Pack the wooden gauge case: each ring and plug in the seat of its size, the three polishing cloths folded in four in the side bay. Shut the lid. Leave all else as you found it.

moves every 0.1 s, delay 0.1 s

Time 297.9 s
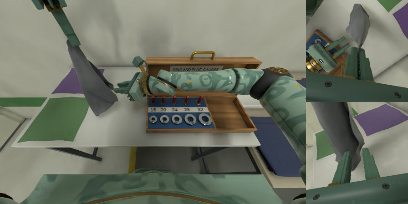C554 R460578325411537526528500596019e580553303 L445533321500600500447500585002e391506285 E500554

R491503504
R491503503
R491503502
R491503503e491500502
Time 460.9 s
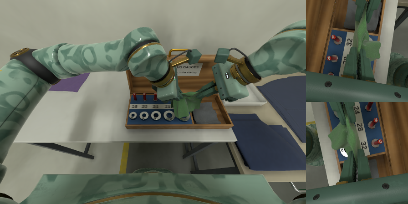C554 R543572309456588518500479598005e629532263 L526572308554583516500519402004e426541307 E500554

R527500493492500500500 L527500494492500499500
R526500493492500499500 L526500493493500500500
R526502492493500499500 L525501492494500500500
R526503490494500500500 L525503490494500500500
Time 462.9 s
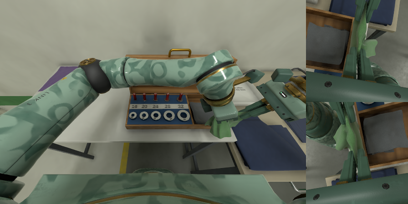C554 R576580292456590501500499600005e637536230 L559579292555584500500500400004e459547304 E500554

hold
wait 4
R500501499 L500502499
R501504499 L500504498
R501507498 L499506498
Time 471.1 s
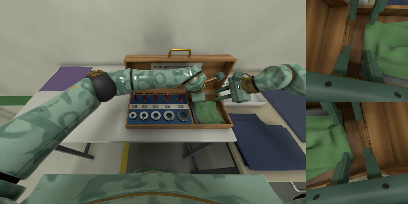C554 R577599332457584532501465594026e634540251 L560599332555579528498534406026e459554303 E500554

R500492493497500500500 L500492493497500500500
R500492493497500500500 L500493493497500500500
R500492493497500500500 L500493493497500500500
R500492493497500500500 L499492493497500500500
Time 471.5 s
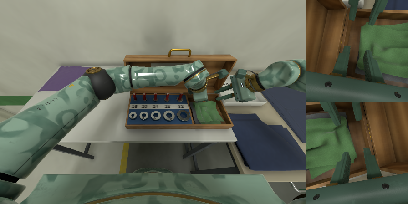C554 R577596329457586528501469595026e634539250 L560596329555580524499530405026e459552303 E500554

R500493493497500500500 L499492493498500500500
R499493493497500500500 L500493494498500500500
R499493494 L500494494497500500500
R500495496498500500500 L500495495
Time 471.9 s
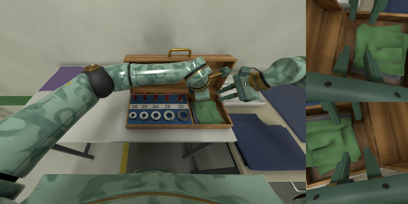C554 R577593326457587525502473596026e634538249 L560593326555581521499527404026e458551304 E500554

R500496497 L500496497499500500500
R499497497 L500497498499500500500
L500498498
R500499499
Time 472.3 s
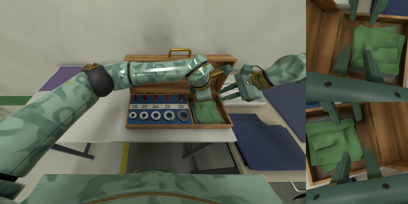C554 R577592325457587524502475597026e635538248 L560592325555581520499525403026e458550304 E500554

hold
hold
R500497497498500499503 L493497497499500501500
R499494493497500498505 L485494493498499503505
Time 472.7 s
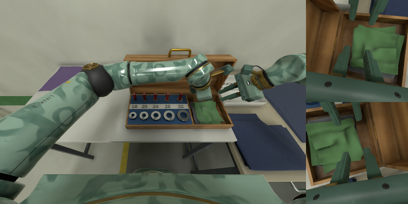C554 R577592324457588523502476597028e634538248 L559591324554582519498524403026e457550304 E500554

R498489490496500497500 L476489489496499504500
R498487487495500496504 L471487486495499505507
R495486484494500495500 L466486486495498506500e477488506
R491486483494500494500 L464487486495498507500e476488505
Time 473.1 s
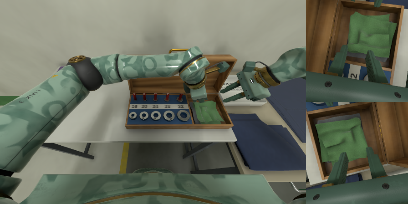C554 R576587319462591517501482598035e634536248 L547586319548586516499518402035e449545307 E500554

R483487484494501494500 L461489487495499507500
R477490485494501494500 L460492488495500507500
R473494487495500494500e494492521 L459495490495500506500
R472496489496500495500 L458496491496500506500
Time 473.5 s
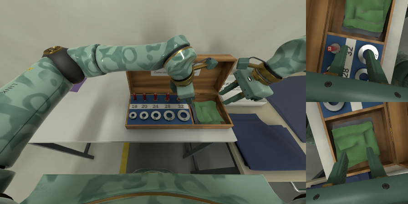C554 R567583313471595510501490599035e633534255 L531583314540591510499512401035e437540308 E500554

R473497491496501495500 L458497492496500506500
R474498491497501495500 L458498492496501506500
R474498491497501496500 L458498492496501506500
R475497491497500496500 L459498491497500506500
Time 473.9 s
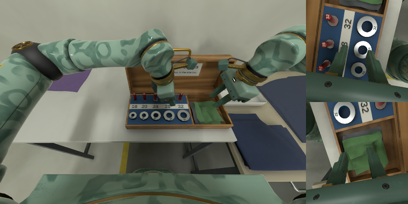C554 R556582309478597506502495600035e628532266 L513582311533594505498506400035e423537306 E500554

R475497491497500496500 L459497492497500506500
R476498491497501496500 L461498492496500506500
R479498493497501497500 L466498493497500505500
R483498495498500497500 L472498495498500505500
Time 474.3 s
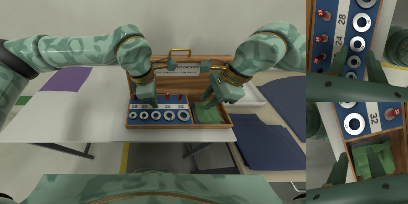C554 R546581306484599502503499600035e621530276 L497581307526596502498502400035e411534303 E500554

R488498495499500498500 L479498496498501504500
R492499496499500499500 L485499496
R495499498 L493499498499500501500
hold
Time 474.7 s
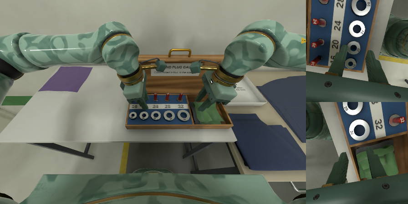C554 R542580305486599500503500600035e618529280 L491581306523597500497500400035e406533301 E500554

L500500499
L500500499
hold
hold
B500501500
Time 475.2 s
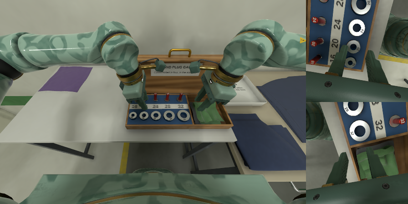C554 R542580305486599500503500600035e618529280 L491581306523597499497500400035e406533301 E500554

B500506500
B500514500
B500521500
B500528500
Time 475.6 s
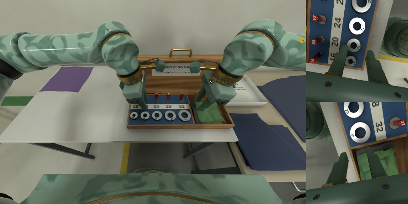C554 R542580305485599500503500600035e616529280 L490581306522597499497500400035e405533301 E500554

B500535499
B499541499
B499547499
B500551500
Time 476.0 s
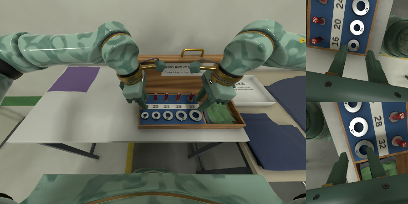C554 R542581305485599500503500600035e615529280 L490581306522597499497500400035e403533301 E500554

B500555500
B500559499
B499562499
B499564499
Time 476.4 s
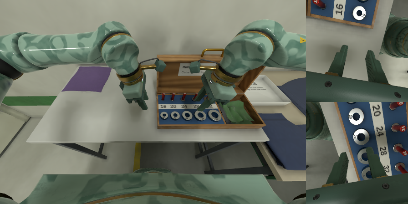C554 R542580305486599500503500600035e614529280 L490581306522597499497500400035e403533301 E500554

B500565499
B500565499
B499564500
B499563500
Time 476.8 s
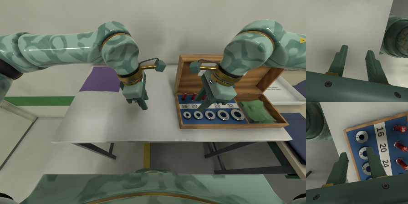C554 R542580305486599500503500600035e614529280 L491581306523597499497500400035e403533301 E500554

B500560499
B500556499
B499553499
B499548500
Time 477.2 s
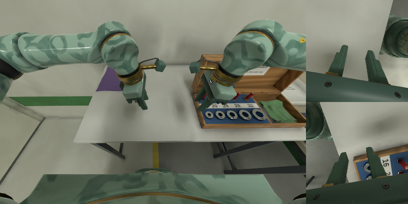C554 R542580305486599500503500600035e615529280 L491581306523597499497500400035e404533301 E500554

B500542500
B500536500
B500530500
B500523500
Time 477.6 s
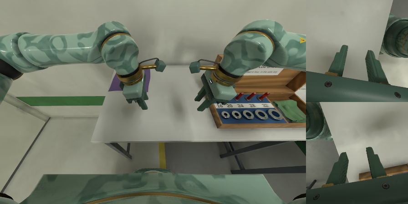C554 R542580305486599500503500600035e617529280 L491581306523597499497500400035e405533301 E500554

B500515500
B500508499
hold
hold
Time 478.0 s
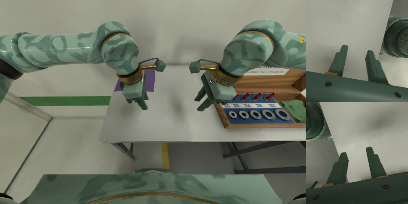C554 R542580305486599500503500600035e618529280 L491581306523597499497500400035e407533301 E500554

hold
hold
R494501505 L494501505
R489503511 L489503511
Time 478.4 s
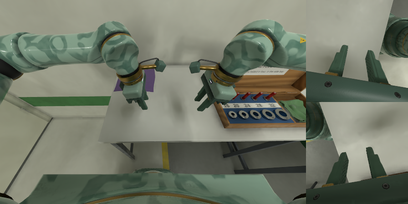C554 R542580305486599500503500600035e617529281 L490581306523597499497500400035e406533301 E500554

R482505519 L482505519
R477507524 L478507524
R474508526 L475508527
R474508528 L473508528
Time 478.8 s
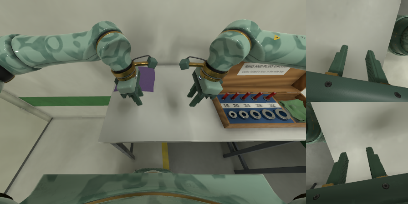C554 R534583314486599500503501600035e608530290 L482583315523597499497500400035e399534298 E500554

R474508528 L473508528
R473508528501500500500 L473508528
R473508529 L473508528
R473508529 L473507528
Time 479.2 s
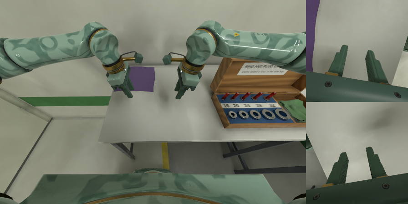C554 R522586326486599499502501600035e595532299 L471587327523597499497499400035e394535294 E500554

R473508529 L474508529
R473508529 L474508529
R473509529 L473508529
R473509529 L473507528501499501500
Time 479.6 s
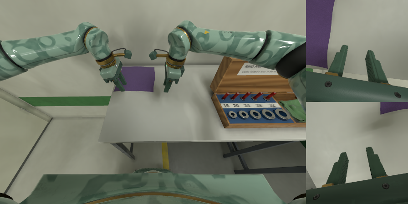C554 R511590338486599499503501600035e580534305 L459590340523597499497499400035e392536293 E500554

R473509529 L473508528
R474510528502500500500 L474510528
R477515527 L477515527
R480519524 L481519523
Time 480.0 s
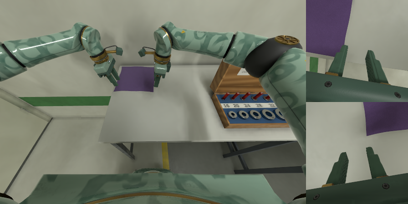C554 R500595350486599500502501600035e563537308 L448594352523597499498500400035e394538294 E500554

R486521519 L487522518
R491520514 L492520514
R495516510 L495516509
R497512507 L496511506
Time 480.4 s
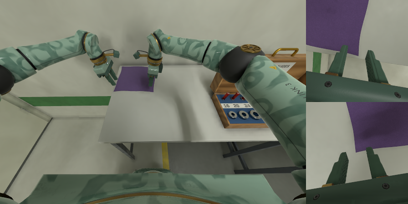C554 R494603358486599500502501600035e552542307 L443603359523597499498500400035e397542296 E500554

R498506503 L498506503
hold
hold
R501499500
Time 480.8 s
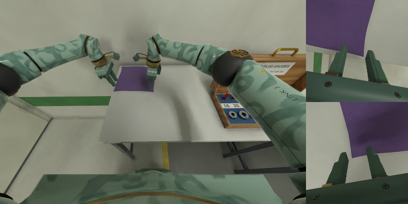C554 R493606359486599500502500600035e551543307 L442606361523597500498500400035e398543297 E500554

L500500499
R500502500 L500503500
R500506500 L501506500
R501511500 L501510499
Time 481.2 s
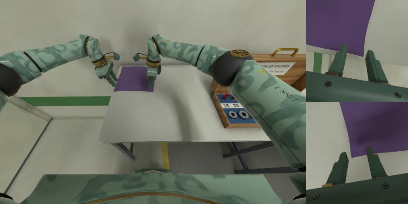C554 R493606360486599500502500600035e550544307 L442607361522597500498500400035e398543297 E500554

R501513500 L500513499
R501514500 L500515500
R501515500 L501514500
R501514500 L501513499
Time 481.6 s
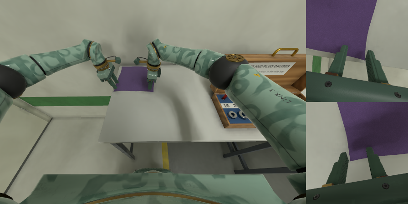C554 R494612360486599500502500600035e549547307 L442612361523597500498500400035e399547297 E500554

R501511500 L500510500500500500500
R501508500 L500508500
R500505500 L501506499
hold
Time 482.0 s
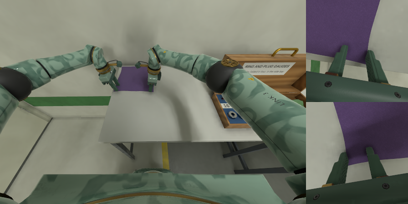C554 R494617360486599500502500600035e548550306 L442617361523597499498500400035e400549297 E500554

hold
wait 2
R501500500 L500501500
R501502499
R500503499 L500502499
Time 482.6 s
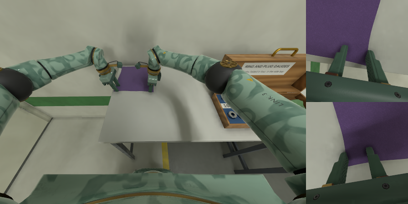C554 R494617360486599501502500600035e548550306 L442617361523597500498500400035e400549297 E500554

R500503499
R500504499500500500496 L500503500500500500496
L500503500
R500503499
